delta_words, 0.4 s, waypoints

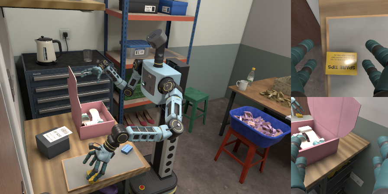R -354 609 1449, -27 15 -95, -96 -16 24, 112, tips 19 -66 131, 19 66 131, -19 66 131, -19 -66 131. L -184 750 700, -56 79 -24, -40 0 92, 78, tips 18 47 131, 19 -47 131, -19 -47 131, -19 47 131. Base. Camera 823, 4 45 89, 100 -9 0

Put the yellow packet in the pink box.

R away 1 tipaway 0 L left 1 down 34 away 5 cw 1 open 1t500500500i500500500m500500500r500500500 B500500500
